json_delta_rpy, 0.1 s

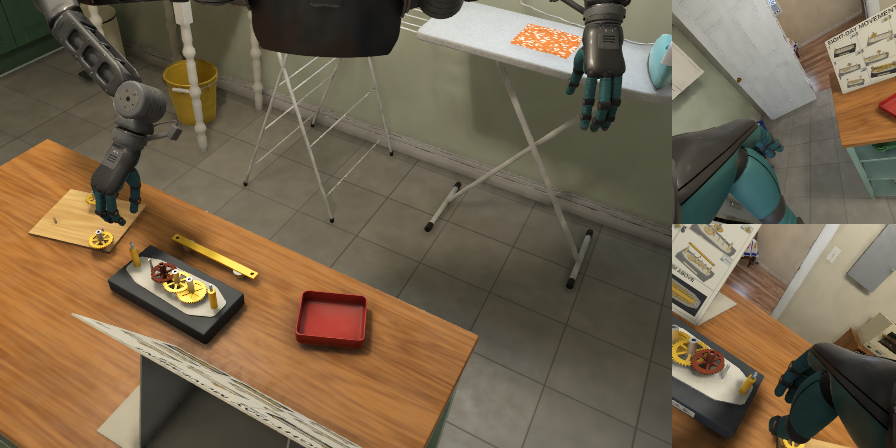R 445 -379 125, 3 0 -100, 87 -49 3, 24, tips 15 27 125, 24 66 126, 6 67 125, -10 40 66. L 381 467 377, 0 0 -100, -100 0 0, 96, tips 15 12 123, 21 -106 124, 4 -106 125, -13 -107 122. Base. Camera 1291 45 906, -73 0 -68, -3 100 3

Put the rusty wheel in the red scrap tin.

{"right": {"position": {"x": 18.2, "y": 17.5, "z": 0.2}, "rotation": {"roll": -0.2, "pitch": 0.7, "yaw": 0.1}, "grip": 0.26}}
